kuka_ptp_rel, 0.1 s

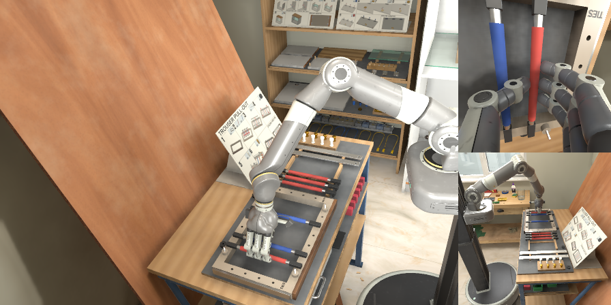R joints 7 57 36 94 -41 37 -47, 631 254 920, 6 25 -97, 22 94 25, 12, tips 0 -19 176, 30 16 178, 0 16 178, -30 16 178. Torso joints 879. Base. Camera 372 1226 2060, 26 -78 -58, -97 -23 -12

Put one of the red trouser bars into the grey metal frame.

PTP_REL {A1 -0.11, A2 0.14, A3 -0.04, A4 -0.18, A5 -0.02, A6 0.06, A7 0.00}
GRIP(15.5)
SET_thumb({thumb_x 0.0, thumb_y -1.1, thumb_z 0.2})
SET_index({index_x 0.0, index_y 1.3, index_z 0.0})
SET_middle({middle_x 0.0, middle_y 1.3, middle_z 0.0})
SET_ring({ring_x 0.0, ring_y 1.2, ring_z 0.0})
